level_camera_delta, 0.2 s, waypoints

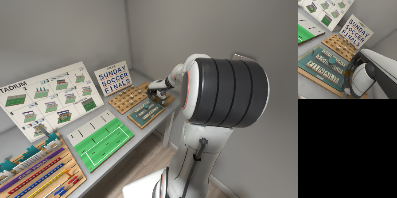R 43 595 582, 0 100 -1, -72 1 70, 9, tips 23 44 155, 26 87 157, 9 63 99, -14 58 89, -30 58 79. Camera 637, 0 70 72, 100 0 0

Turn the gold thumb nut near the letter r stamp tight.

R500500499500500500506t501495500i500505500m500500500r500500500l500500500
